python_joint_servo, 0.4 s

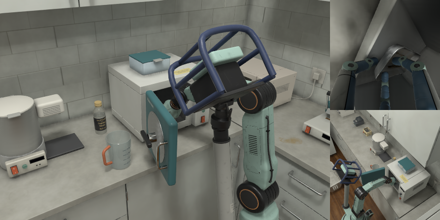R joints -8 -7 108 -15 28 17, 540 45 78, 62 -1 -78, 78 2 62, 37, tips 0 -26 146, 23 14 147, -23 13 147. Torso joints 72. Camera -496 749 794, 73 -50 -47, -56 -83 1
arm.servo_j([-0.140, -0.116, 1.876, -0.253, 0.494, 0.289])
arm.gripper.move(0.037)
arm.move_thumb(0.000, -0.026, 0.146)
arm.move_index(0.023, 0.014, 0.147)
arm.move_middle(-0.023, 0.013, 0.147)
torso.move(0.072)

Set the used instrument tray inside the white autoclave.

arm.servo_j([-0.157, -0.164, 1.841, -0.223, 0.631, 0.272])
arm.gripper.move(0.043)
arm.move_thumb(0.000, -0.031, 0.146)
arm.move_index(0.024, 0.014, 0.147)
arm.move_middle(-0.025, 0.015, 0.147)
